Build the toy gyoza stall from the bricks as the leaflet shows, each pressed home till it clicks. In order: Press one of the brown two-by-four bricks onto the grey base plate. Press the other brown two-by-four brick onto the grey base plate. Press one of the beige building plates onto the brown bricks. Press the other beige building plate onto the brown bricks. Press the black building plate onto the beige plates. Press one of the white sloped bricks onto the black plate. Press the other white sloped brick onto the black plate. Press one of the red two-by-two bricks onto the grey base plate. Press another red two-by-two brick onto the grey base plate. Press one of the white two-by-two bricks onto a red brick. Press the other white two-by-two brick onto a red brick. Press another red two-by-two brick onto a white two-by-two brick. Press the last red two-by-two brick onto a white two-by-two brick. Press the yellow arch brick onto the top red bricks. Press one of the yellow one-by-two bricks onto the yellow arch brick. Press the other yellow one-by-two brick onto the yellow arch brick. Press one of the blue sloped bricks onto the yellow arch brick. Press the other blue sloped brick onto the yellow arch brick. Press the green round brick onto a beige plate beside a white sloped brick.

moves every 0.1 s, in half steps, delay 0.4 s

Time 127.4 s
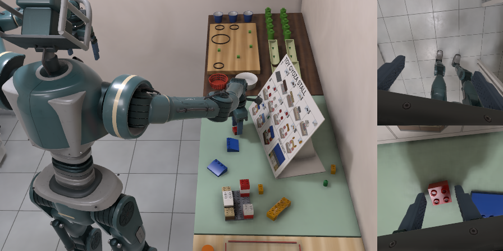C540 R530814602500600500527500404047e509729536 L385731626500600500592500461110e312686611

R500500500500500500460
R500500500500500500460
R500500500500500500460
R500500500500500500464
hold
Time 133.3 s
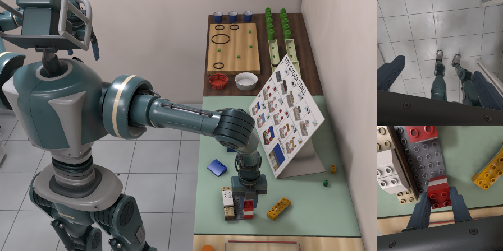C540 R530804494499600500600501503030e516684458 L385731626500600500592500461110e312686611

hold
hold
R500502500
R500496500
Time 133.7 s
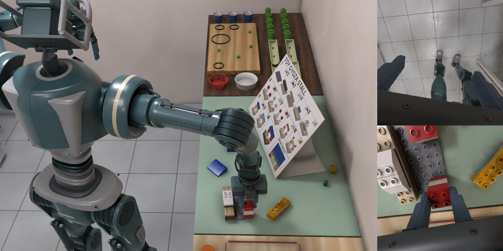C540 R530804494499600500600501503031e516684458 L385731626500600500592500461110e312686611

R500466500500506500500
R506438500500514500500
R527432505500534500500e474470472
R549446511500554500500e484490480
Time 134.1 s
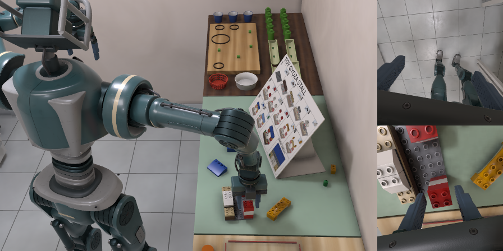C540 R530804494499600500600501503047e516684458 L385731626500600500592500461110e312686611

R565484513500564500500
R572520512500564500500
R572542515501562499500
R569548515501556499500
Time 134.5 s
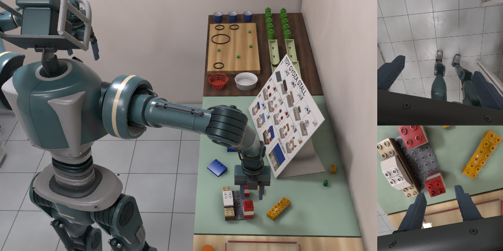C540 R534792494500600500599500484047e512678453 L385731626500600500592500461110e312686611

R556542510500540500500
R544530508500522500500
R524516505499510499500
hold
